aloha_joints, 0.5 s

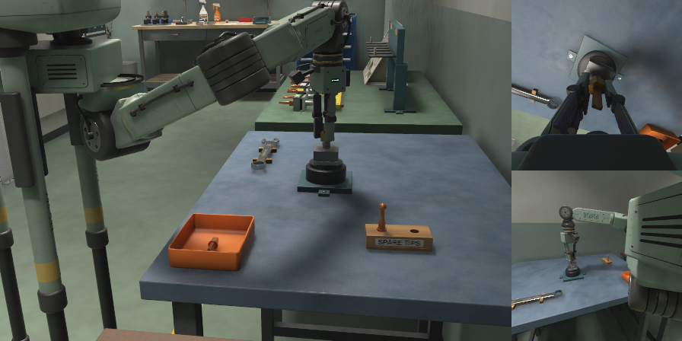R joints 43 113 -76 104 116 -97 48, 667 112 985, 0 0 -100, 31 -95 0, 23. Torso joints 604. Base. Camera 564 -1074 1292, -5 95 -32, 100 4 -2
[0.748, 1.968, -1.323, 1.812, 2.019, -1.699, 0.832, 0.19, 0.604, 0.000, 0.000, 0.000]

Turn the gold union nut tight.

[0.748, 1.977, -1.326, 1.808, 2.025, -1.696, 1.912, 0.00, 0.602, 0.000, 0.000, 0.000]
